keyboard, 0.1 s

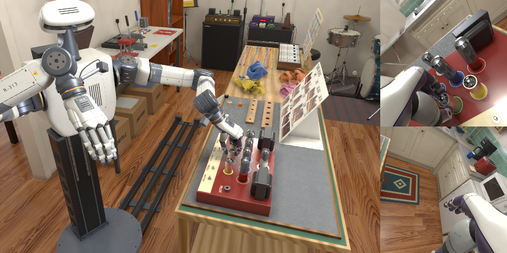R -226 452 651, 0 100 0, 70 0 -71, 96, tips 15 -12 123, 21 106 124, 4 106 125, -13 107 122, -28 104 102. L 168 682 954, 3 100 -1, -96 3 26, 11, tips 15 -30 124, 15 -66 125, 7 -45 62, -10 -42 56, -22 -42 51. Base. Camera 788, 1 51 86, 100 -2 0

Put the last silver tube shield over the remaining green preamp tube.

L> x11 thumb -1 10 3 index -2 -10 3
